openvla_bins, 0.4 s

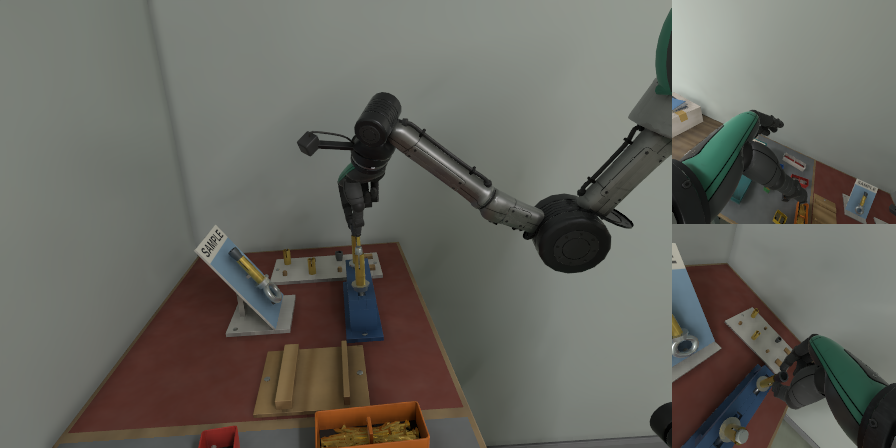R 34 4 743, 7 94 34, -25 -31 92, 10, tips 16 30 124, 15 65 125, 7 45 70, -10 41 62, -21 40 56. L 116 -217 79, -49 41 77, 79 -18 59, 96, tips 15 12 123, 21 -106 124, 4 -106 125, -13 -107 122, -28 -104 102. Base. Camera 398, -7 -94 -33

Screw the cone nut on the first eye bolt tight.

128 128 128 128 128 128 1 118 134 128 138 123 128 128 128 128 128 128 128 128 128 128 128 128 128 128 128 128 255 128 128 128 128 128 128 128 128 128 128 128 128 128 128 128 128 128 128
